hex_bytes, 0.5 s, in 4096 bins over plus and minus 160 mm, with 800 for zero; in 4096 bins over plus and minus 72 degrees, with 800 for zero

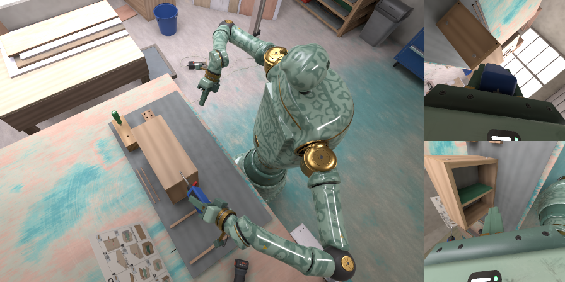R -13 867 630, -33 82 -47, 47 57 67, 0. L -20 811 175, -67 51 55, -65 -75 -9, 42. Base. Camera 1183, 3 89 45, 100 -4 0

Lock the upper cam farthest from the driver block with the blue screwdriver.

800800800800800800FFF800800800800800800B657E084A806
